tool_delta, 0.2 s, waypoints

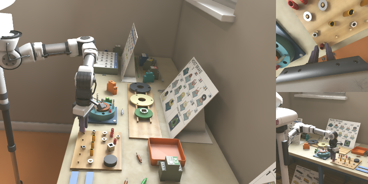R -164 647 894, 0 100 0, -23 0 -97, 22. Base. Camera 684, 5 45 89, 99 -11 0

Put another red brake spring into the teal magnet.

R500500500500500500487 B500500500
